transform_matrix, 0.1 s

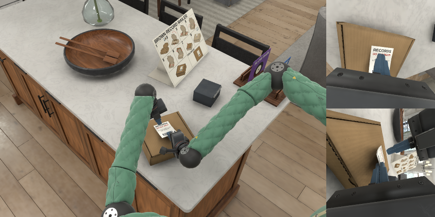R 783 126 1016, 89 -19 -41, 40 -8 91, 0. L 869 126 1023, -6 -27 -96, -20 -94 27, 0. Base. Camera 141 614 2049, 56 -39 -73, -58 -82 0
right matrix: 0.204 0.399 0.894 0.783 0.979 -0.079 -0.189 0.126 -0.005 0.913 -0.407 1.016; gripper: 0.000
left matrix: 0.977 -0.204 -0.062 0.869 -0.213 -0.940 -0.266 0.126 -0.004 0.273 -0.962 1.023; gripper: 0.000
base: 0.000 0.000 0.000

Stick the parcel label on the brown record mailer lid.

right matrix: 0.205 0.399 0.894 0.779 0.979 -0.079 -0.189 0.128 -0.005 0.913 -0.407 1.001
left matrix: 0.977 -0.206 -0.060 0.867 -0.215 -0.939 -0.269 0.117 -0.001 0.276 -0.961 1.000
